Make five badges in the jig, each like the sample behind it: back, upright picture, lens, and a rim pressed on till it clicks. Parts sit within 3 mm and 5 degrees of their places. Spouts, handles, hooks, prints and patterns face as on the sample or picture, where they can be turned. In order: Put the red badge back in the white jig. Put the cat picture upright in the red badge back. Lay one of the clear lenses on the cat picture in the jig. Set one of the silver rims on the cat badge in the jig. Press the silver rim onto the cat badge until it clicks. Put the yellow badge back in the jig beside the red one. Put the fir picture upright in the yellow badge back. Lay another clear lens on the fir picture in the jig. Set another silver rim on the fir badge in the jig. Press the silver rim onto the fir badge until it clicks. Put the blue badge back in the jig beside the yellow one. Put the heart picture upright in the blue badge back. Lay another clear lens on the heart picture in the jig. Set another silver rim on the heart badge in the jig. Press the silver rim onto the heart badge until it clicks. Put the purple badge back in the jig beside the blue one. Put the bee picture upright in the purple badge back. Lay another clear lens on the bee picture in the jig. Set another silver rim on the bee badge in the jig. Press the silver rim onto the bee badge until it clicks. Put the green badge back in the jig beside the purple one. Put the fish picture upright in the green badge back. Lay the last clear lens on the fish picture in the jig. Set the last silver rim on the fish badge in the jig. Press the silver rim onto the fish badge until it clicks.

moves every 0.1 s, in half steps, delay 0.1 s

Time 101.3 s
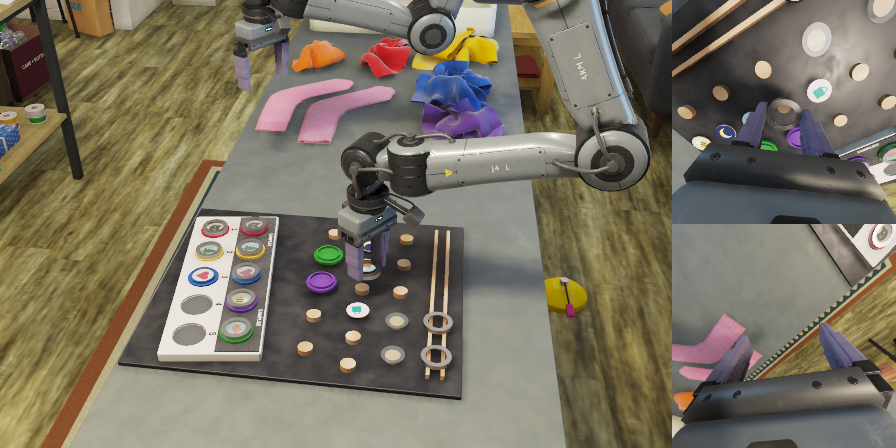C533 R460655621500600500431500428094e545627627 L507696513500600500428500430047e591624485

L390500513
L391500510
L391498510
L389498511
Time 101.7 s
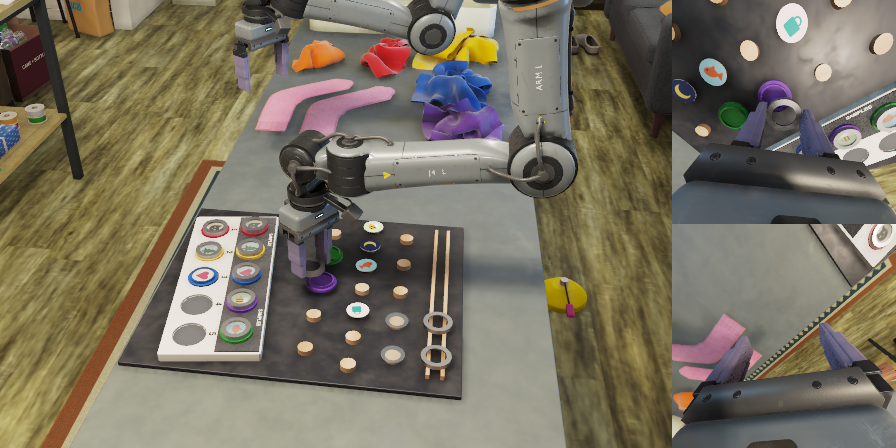C533 R460655621500600500431500428094e545627627 L483696515500600500428500430047e570631494

L390500513
L390500513
L392502512
L398506510
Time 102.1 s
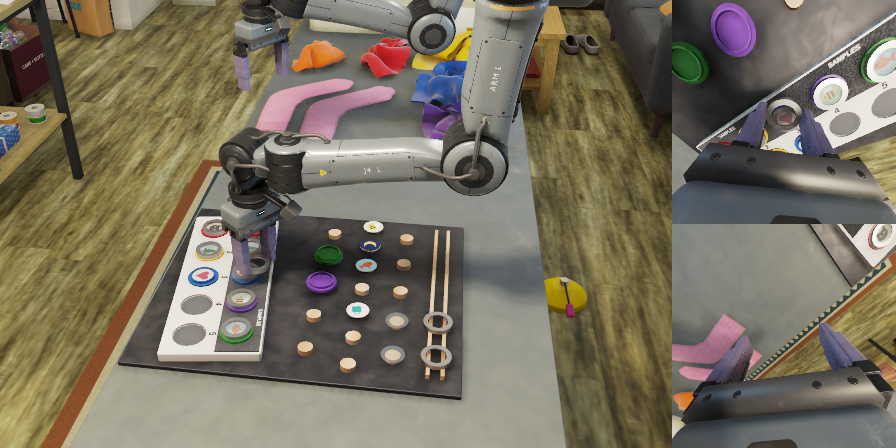C533 R460655621500600500431500428094e545627627 L459696518500600500428500430047e546632498

L410510510
L436516505
L461522503
L484520501
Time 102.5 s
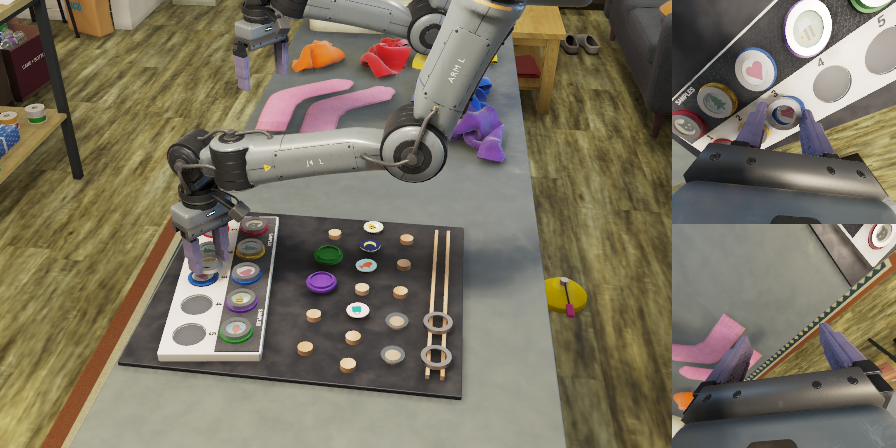C533 R459654621500600500431500428094e545627627 L439698520500600500428500430047e525627500

L494514502
hold
hold
hold
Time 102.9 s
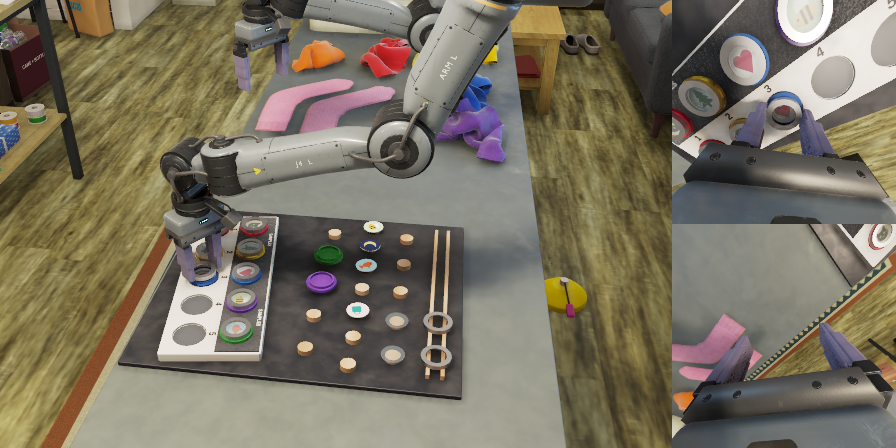C533 R460655621500600500431500428094e545627627 L437702520500600500428500430047e522626500

L502504499
L502508499
L500510500
L500508500
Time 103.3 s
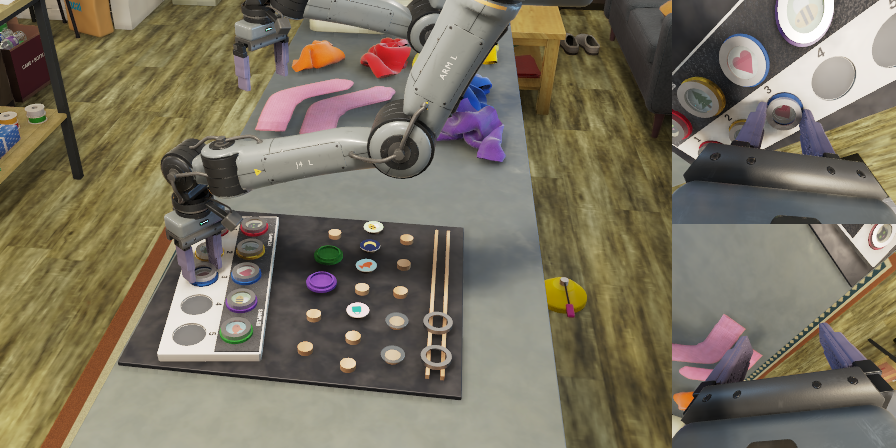C533 R460655621500600500431500428094e545627627 L437703520500600500428500430047e522626500

L500504500
hold
hold
L500500500
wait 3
L500500500500500500510
L500500500500500500507
hold
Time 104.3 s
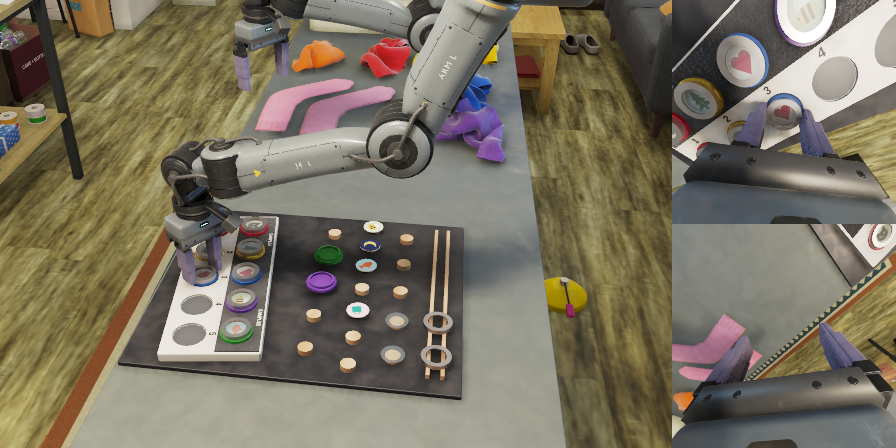C533 R460655621500600500431500428094e545627627 L437703520500600500428500430047e522626500

hold
L500498500
L500490500
L502486499
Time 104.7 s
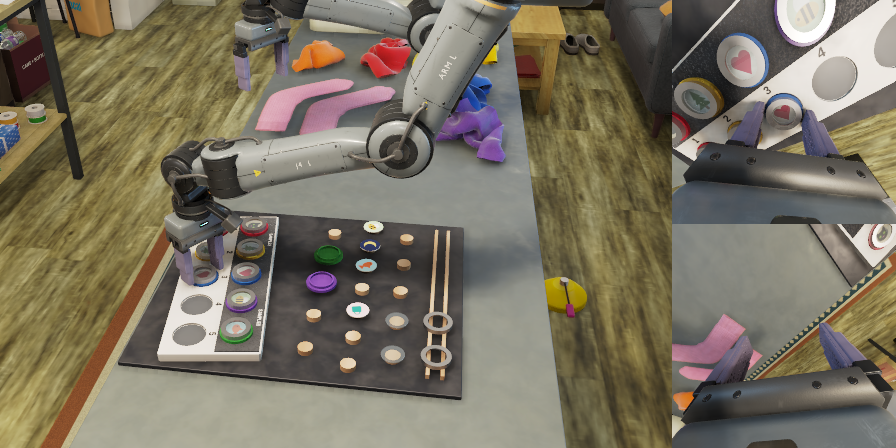C533 R460655621500600500431500428094e545627627 L437703520500600500428500430054e522626500

hold
hold
L500500500500500500481
hold
hold
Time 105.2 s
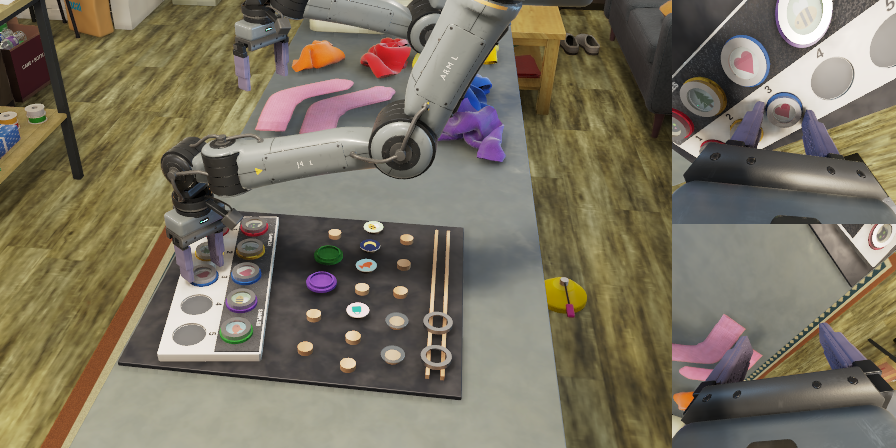C533 R460655621500600500431500428094e545627627 L437701520500600500428500430054e523626500

hold
hold
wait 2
L500504500
L500508500
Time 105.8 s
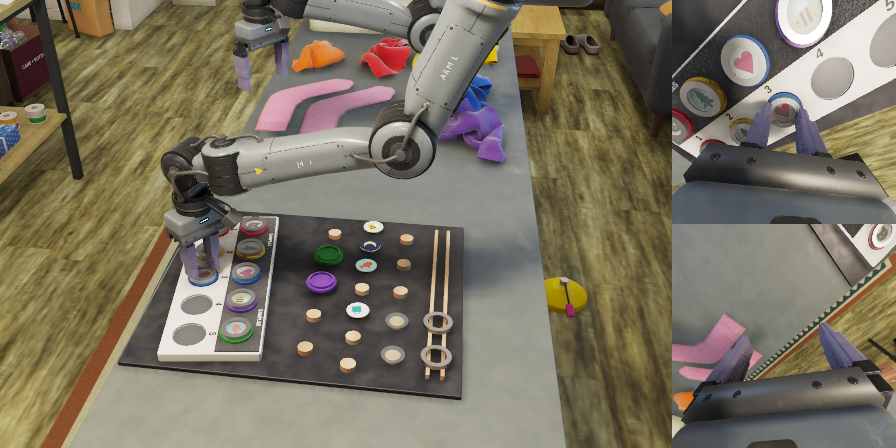C533 R460655621500600500431500428094e545627627 L437701520500600500428500430035e523626500

L502512499
L508518499
L512526498
L516532497
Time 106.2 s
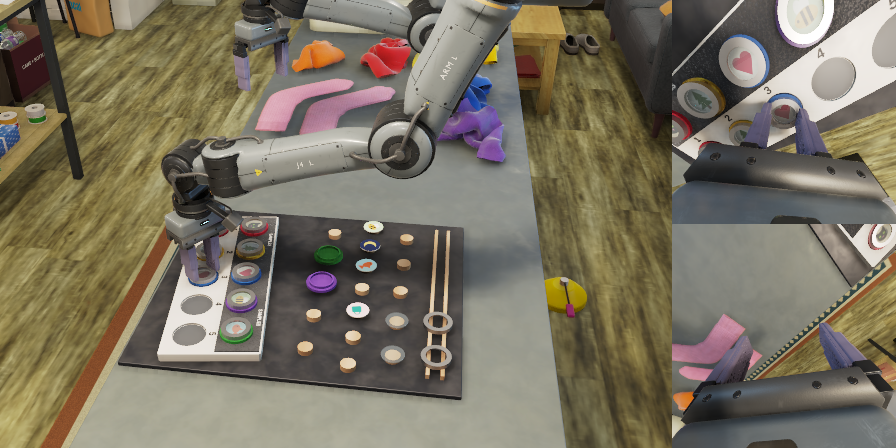C533 R459654621500600500431500428094e545627627 L437702520499600500428500430035e523626500

L518534496
hold
hold
L508516499
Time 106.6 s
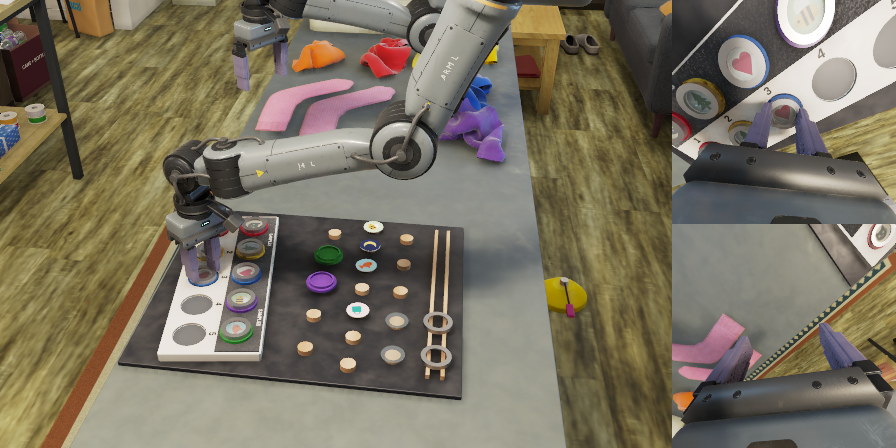C533 R459655621500600500431500428094e545627627 L437703520499600500428499430035e523626500

L500498500
L500486500
L506476500500500500516
L529474498
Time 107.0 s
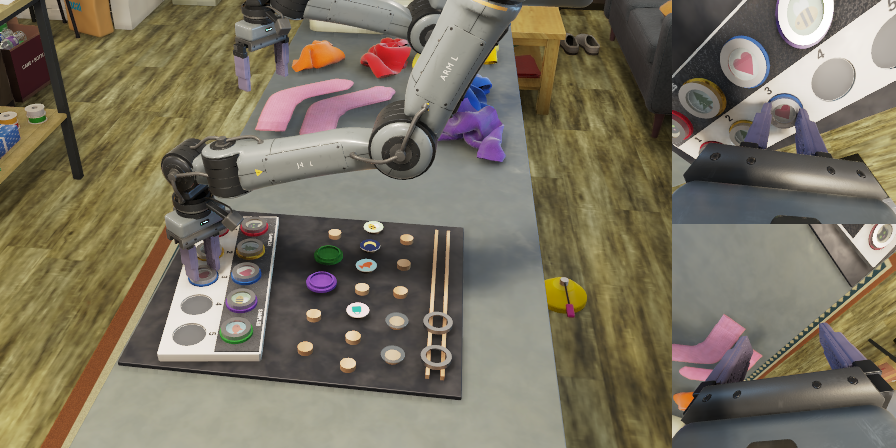C533 R460655621500600500431500428094e545627627 L437702520500600500428500430035e523626500

L556478497
L581484495
L595490492
L601498492
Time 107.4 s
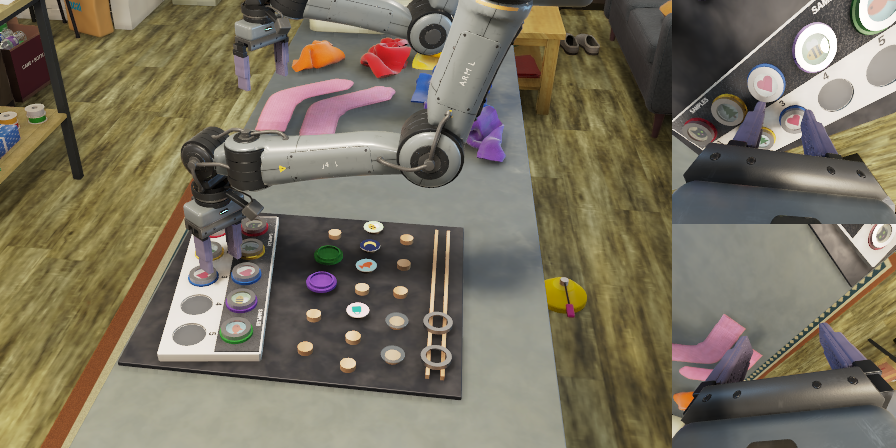C533 R460654621500600500431500428094e545627627 L448696520500600500428500430051e536630499

L601500492
L599502493
L599504493
L594508495
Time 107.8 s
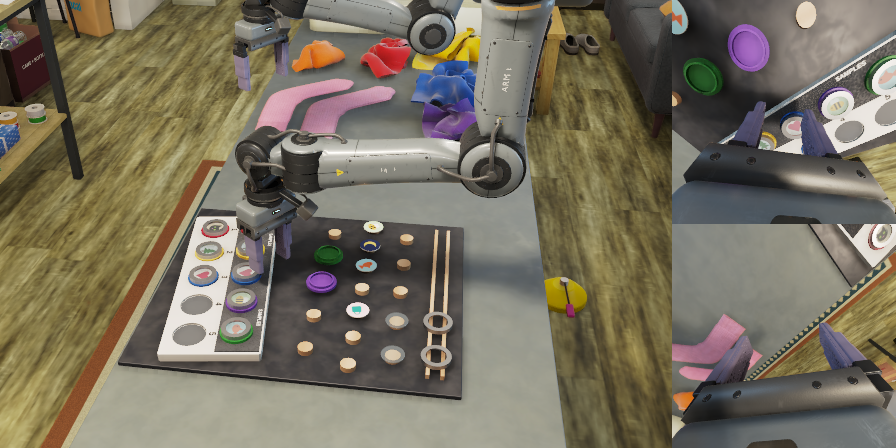C533 R460655621500600500431500428094e545627627 L470696518500600500429500430051e558632496

L585512494
L560516496
L537520498
L515518499
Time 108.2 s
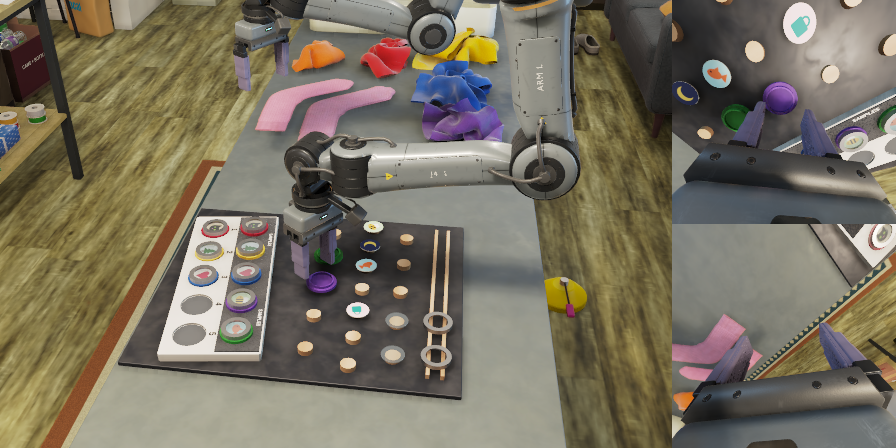C533 R460655621500600500431500428094e545627627 L489698517500600500428500430051e574630491

L506514498
hold
hold
hold
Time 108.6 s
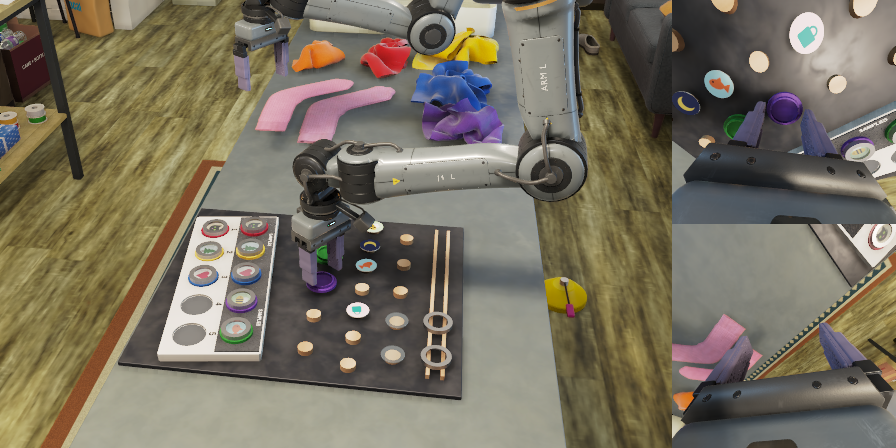C533 R460655621500600500431500428094e545627627 L491701516500600500428500430051e575630489

L498512501
L500524500
L500520500
L500510500
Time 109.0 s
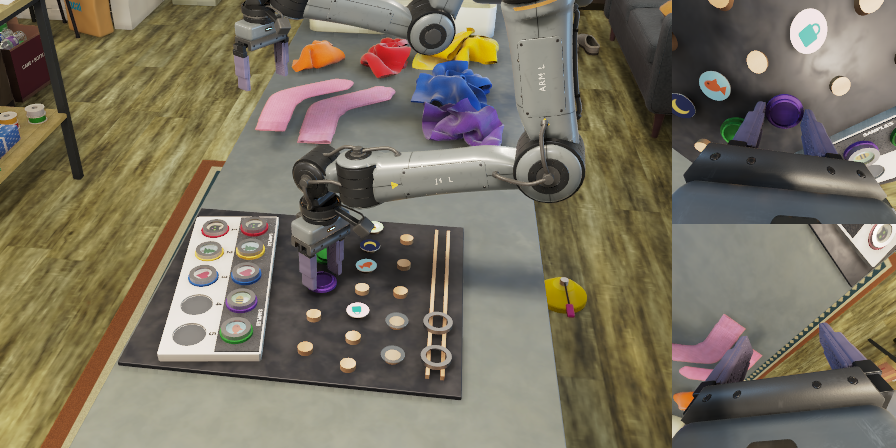C533 R460655621500600500431500428094e545627627 L491704516500600500429500430051e574630489

hold
hold
L500500500500500500489
hold
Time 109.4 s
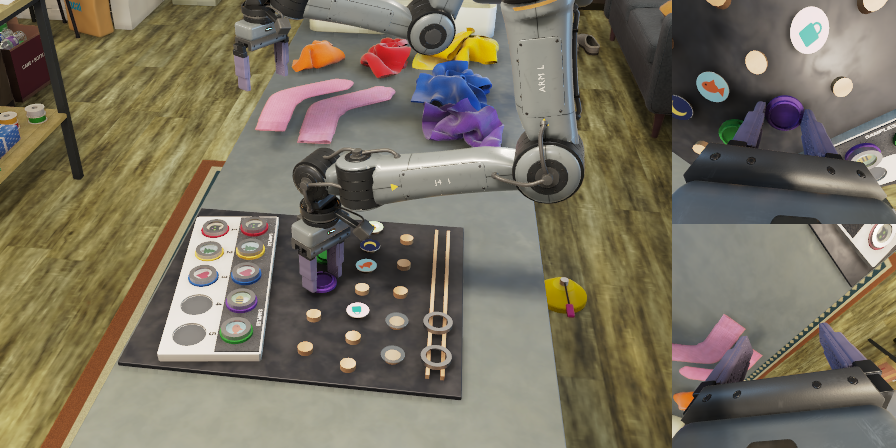C533 R460655621500600500431500428094e545627627 L491705516500600500428500430051e574630488

hold
hold
L500500500500500500495
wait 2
L497488499
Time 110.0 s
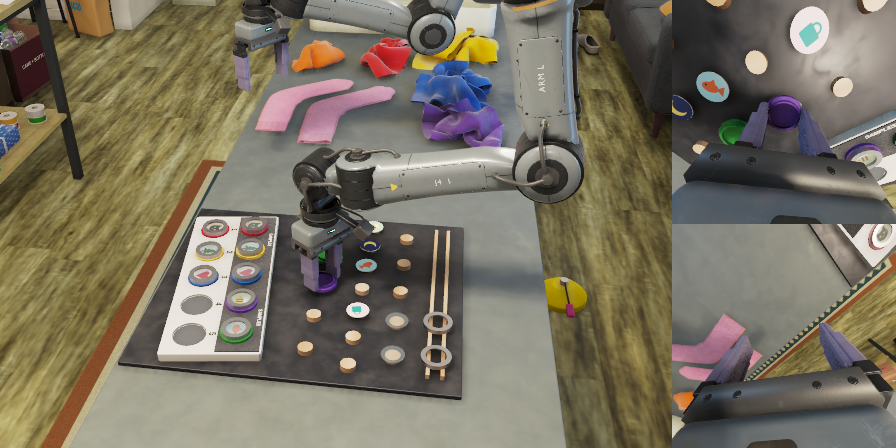C533 R460655621500600500431500428094e545627627 L491705517500600500429500430043e574630488

L493476498
L475468494
L450464485
L423470478
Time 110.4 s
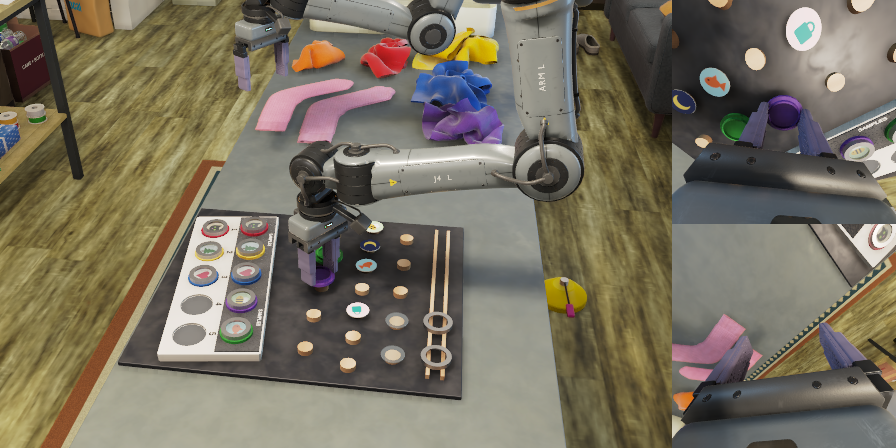C533 R460655621500600500431500428094e545627627 L488701516500600500428500430043e573630491

L404482474
L395490471
L394496469
L396500468
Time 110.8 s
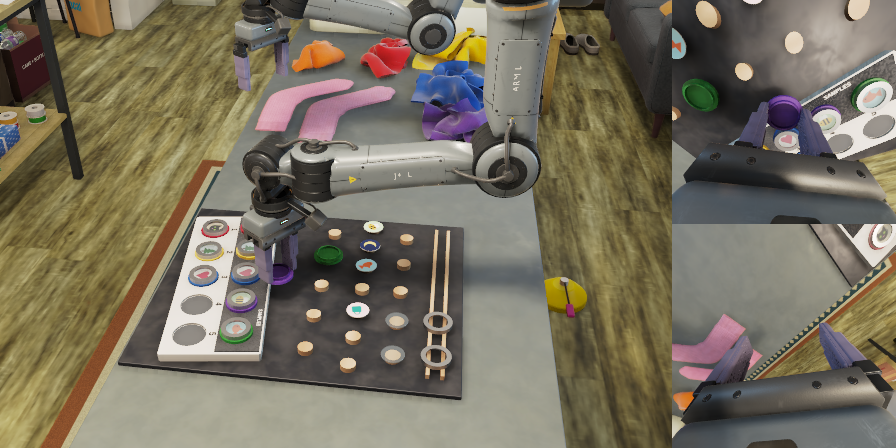C533 R460655621500600500431500428094e545627627 L469696510500600500429500430043e557632497

L398502470
L404508472
L413514475
L438522481
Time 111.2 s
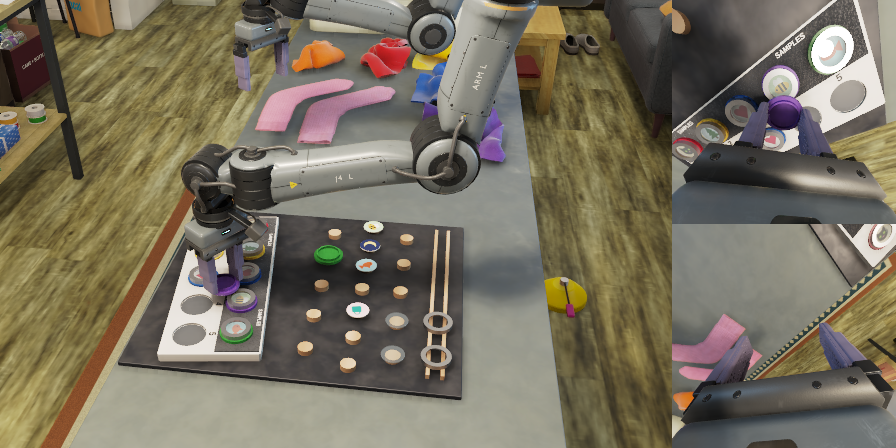C533 R460655621500600500431500428094e545627627 L446697504501600500428500430043e535630496

L464526489
L488524496
L497514499
L500506500
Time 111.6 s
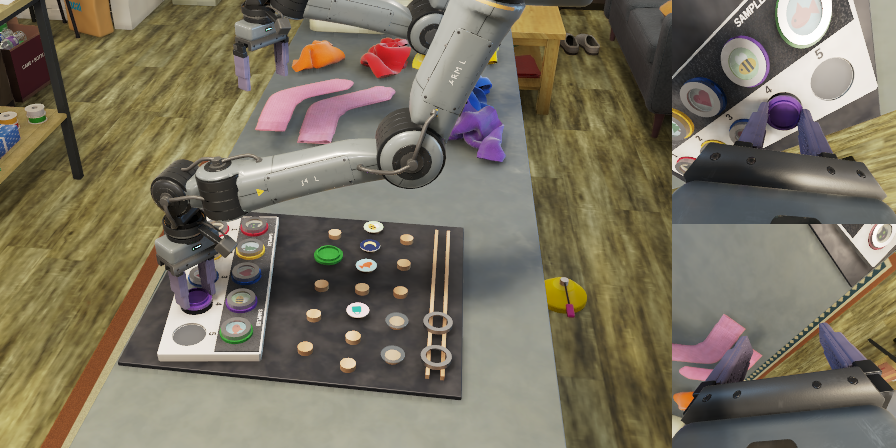C533 R460655621500600500431500428094e545627627 L437702501500600500428500430043e524627494

hold
hold
hold
L500504500
L500510500
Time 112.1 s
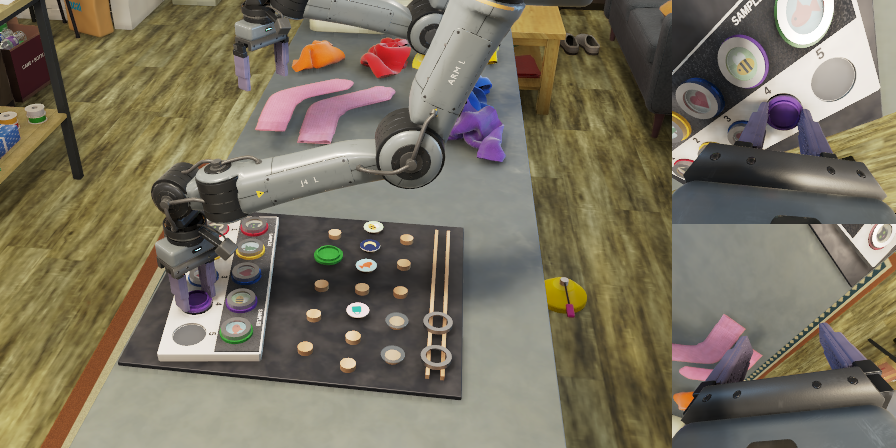C533 R460655621500600500431500428094e545627627 L437703501500600500428500430043e524627494

L500510500
L502506499
hold
hold
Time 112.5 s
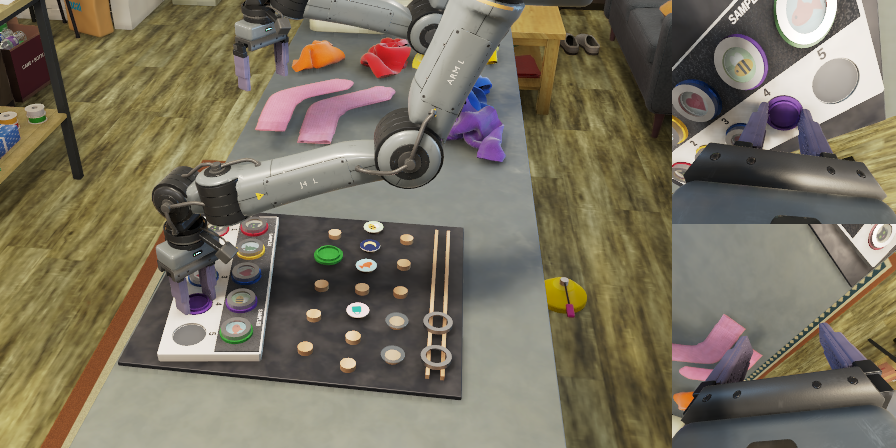C533 R460655621500600500431500428094e545627627 L437705501500600500429500430043e523626494

hold
L501502502500500500510
L501502502500500500509
hold
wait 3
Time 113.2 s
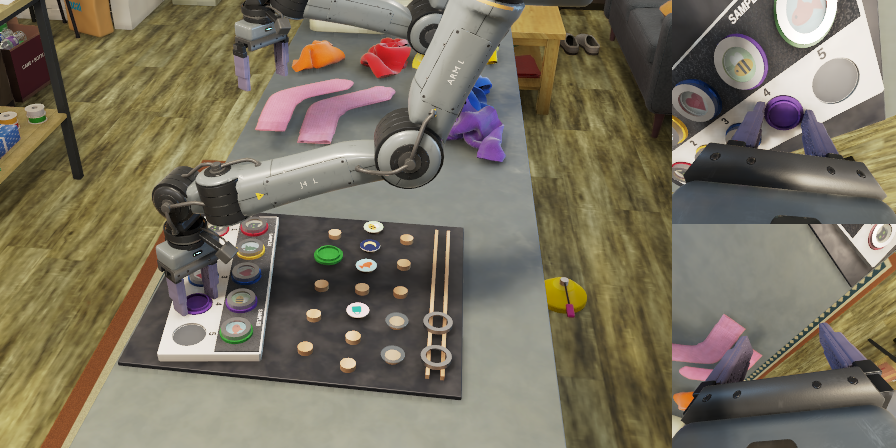C533 R460655621500600500431500428094e545627627 L437704501500600500429500430052e523626494

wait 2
L503490501
L506478504500502500497
L520468514500504500500
L540466529500506500500
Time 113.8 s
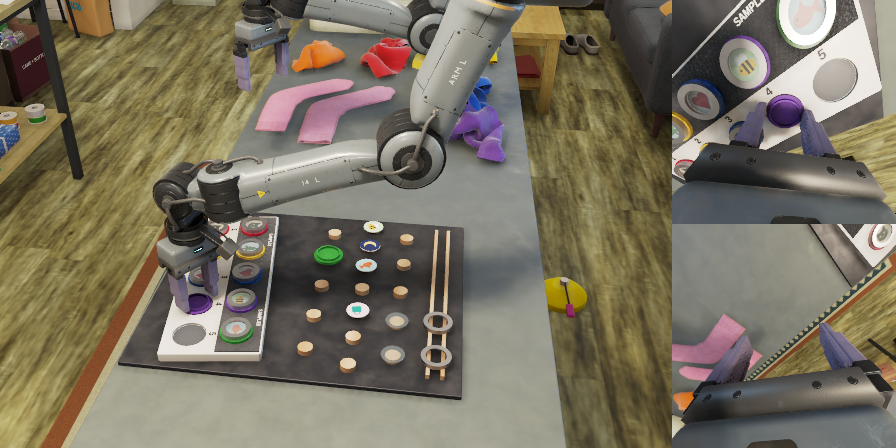C533 R460655621500600500431500428094e545627627 L437702502500600500428500431049e525627494

L563474546500508500500
L575484558500510500500
L582494565500510500500
L584498564499508498500
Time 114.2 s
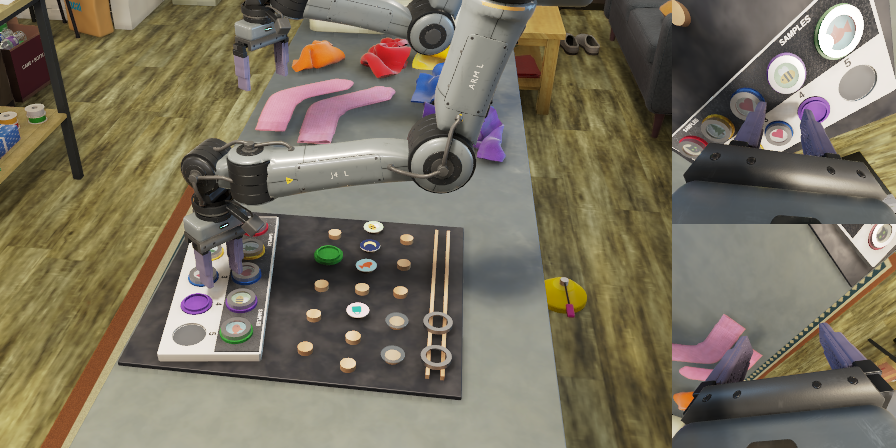C533 R460655621500600500431500428094e545627627 L450696511499600500424499435049e538631497

L583500562499508498500
L583500562502508499500
L583502562502508499500
L581502563500508500500
